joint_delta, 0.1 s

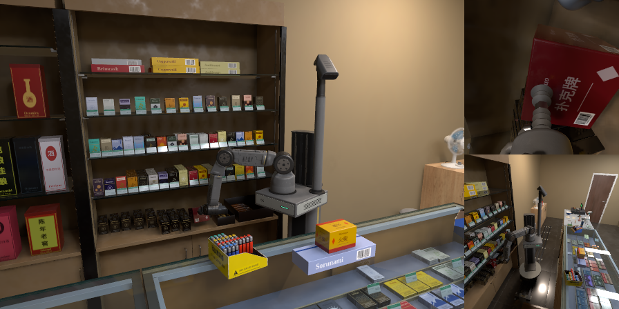R joints 48 78 -3 92 59 -63 -122, 286 -512 801, -24 -91 -33, -33 40 -86, 0. Torso joints 580. Base. Camera 1416 1057 1555, -66 -73 -19, -74 67 -1

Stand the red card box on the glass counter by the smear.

R511456516533510554473500 B500500500
